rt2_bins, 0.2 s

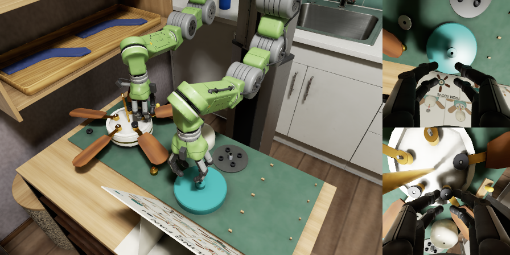R 497 13 110, 0 0 -100, -74 -67 0, 21, tips 18 -17 148, 18 19 148, -18 14 147, -18 -14 147. L 535 349 139, 0 0 -100, -50 87 0, 31, tips 19 23 146, 18 -24 147, -18 -23 146, -18 24 147. Base. Camera 812 760 786, -41 -59 -69, -81 59 -3

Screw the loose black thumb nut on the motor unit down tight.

0 129 128 128 128 128 126 248 128 143 119 128 105 115 128 106 115 128 150 115 128 128 128 128 128 128 192 128 128 128 128 128 128 128 128 128 128 128 128 128 128 128
